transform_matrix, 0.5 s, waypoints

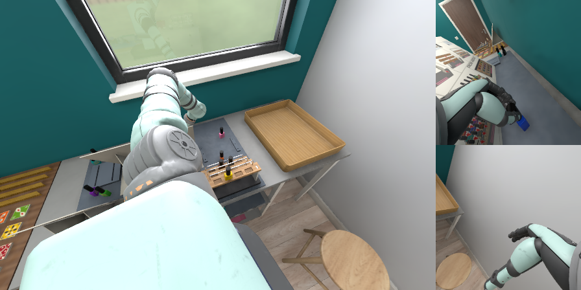R 495 -199 558, 0 0 -100, 100 0 0, 81, tips 13 -10 103, 18 89 104, 3 90 105. L 161 730 80, 1 35 -94, 100 -1 0, 13, tips 14 -25 105, 18 -50 105, 4 -50 106. Base. Head 60 48. Camera 64 70 674, 29 58 -76, 86 -50 -5
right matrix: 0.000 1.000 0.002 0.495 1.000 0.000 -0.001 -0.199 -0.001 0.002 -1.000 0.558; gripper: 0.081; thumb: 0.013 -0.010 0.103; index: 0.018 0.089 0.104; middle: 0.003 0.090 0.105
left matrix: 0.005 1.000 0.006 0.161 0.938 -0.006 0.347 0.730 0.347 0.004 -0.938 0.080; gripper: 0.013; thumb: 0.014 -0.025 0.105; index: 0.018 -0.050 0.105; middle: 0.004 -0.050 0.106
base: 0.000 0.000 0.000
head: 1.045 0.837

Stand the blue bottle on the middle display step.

left matrix: 0.017 1.000 0.010 0.165 0.938 -0.020 0.346 0.726 0.346 0.003 -0.938 0.095; gripper: 0.000; thumb: 0.015 -0.041 0.100; index: 0.018 -0.043 0.103; middle: 0.004 -0.044 0.103
head: 1.043 0.836
